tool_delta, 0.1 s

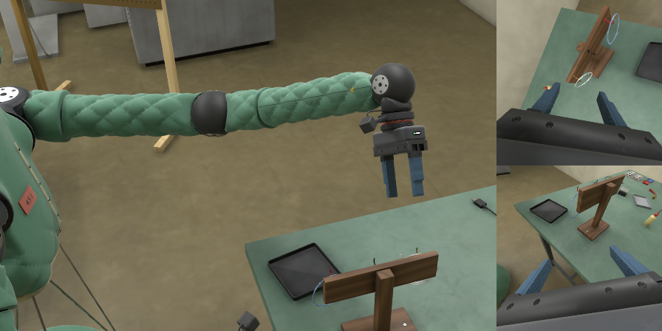R -10 928 690, 50 58 65, 87 -32 -38, 110. L 245 805 973, 4 78 -62, -45 57 68, 70. Camera 1074, -5 59 80, 100 8 0

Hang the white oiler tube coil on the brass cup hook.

R500500500500500500500 L500502478500500500500
